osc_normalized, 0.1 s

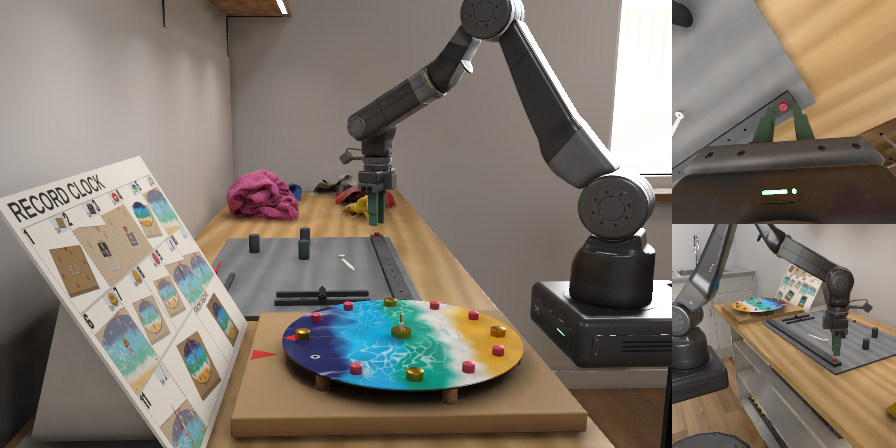R 473 -355 62, 0 0 -100, -50 -87 0, 26. Base. Camera 607 1142 344, -2 -98 -19, -100 3 0

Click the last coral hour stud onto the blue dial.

[-0.004, 0.008, -0.001, 0.000, 0.000, 0.000, 0.54, 0.000, 0.000, 0.000]
